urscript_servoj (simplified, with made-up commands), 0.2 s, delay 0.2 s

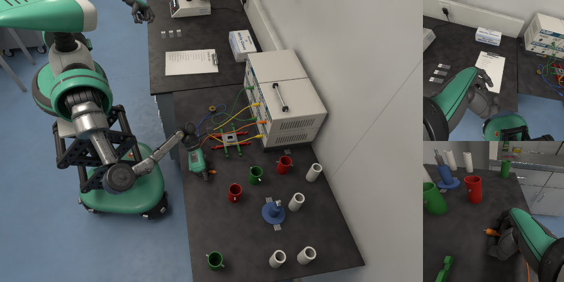R joints 7 64 -19 115 15 -104 158, 415 -479 -1, 45 -25 -86, -48 -88 0, 13, tips 17 27 106, 17 67 108, 6 43 74, -10 40 66, -21 39 59. L joints 89 104 -65 129 115 -62 52, 388 269 272, -12 -67 -73, -94 -15 29, 13, tips 17 -27 106, 18 -67 108, 6 -43 74, -10 -41 66, -21 -39 59. Torso joints 229. Base. Camera 198 -987 1016, 23 53 -82, 92 -40 -1
right: servoj([0.1190, 1.1214, -0.3399, 2.0113, 0.2648, -1.8116, 2.7536])
right: rq_move(220)
right: set_thumb([0.017, 0.027, 0.106])
right: set_index([0.017, 0.067, 0.108])
right: set_middle([0.006, 0.043, 0.074])
right: set_ring([-0.010, 0.040, 0.066])
right: set_little([-0.021, 0.039, 0.059])
left: servoj([1.5560, 1.8219, -1.1330, 2.2483, 2.0012, -1.0869, 0.9163])
left: rq_move(221)
left: set_thumb([0.017, -0.027, 0.106])
left: set_index([0.018, -0.067, 0.108])
left: set_middle([0.006, -0.043, 0.074])
left: set_ring([-0.010, -0.041, 0.066])
left: set_little([-0.021, -0.039, 0.059])
set_torso([0.229])
set_base([0.000, 0.000, 0.0000])

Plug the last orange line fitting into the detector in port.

right: servoj([0.1184, 1.1143, -0.3457, 2.0030, 0.2551, -1.8038, 2.7557])
right: rq_move(227)
right: set_thumb([0.017, 0.029, 0.106])
right: set_index([0.017, 0.064, 0.108])
right: set_middle([0.006, 0.043, 0.075])
right: set_little([-0.021, 0.040, 0.059])
left: servoj([1.5556, 1.8196, -1.1325, 2.2477, 1.9997, -1.0873, 0.9180])
left: rq_move(220)
left: set_thumb([0.017, -0.028, 0.106])
left: set_index([0.017, -0.067, 0.108])
set_base([0.000, 0.000, -0.0002])
